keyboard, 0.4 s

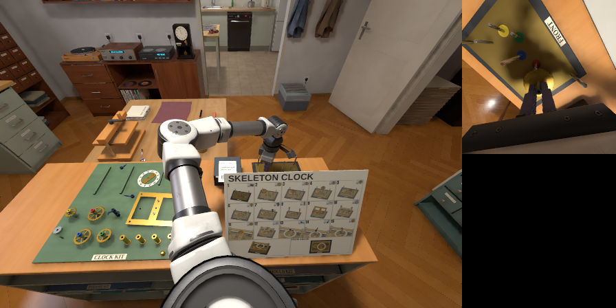R 162 607 516, 1 100 0, -41 0 -91, 11. Base. Camera 661, 0 71 70, 100 0 0

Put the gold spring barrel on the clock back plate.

> f2 z10
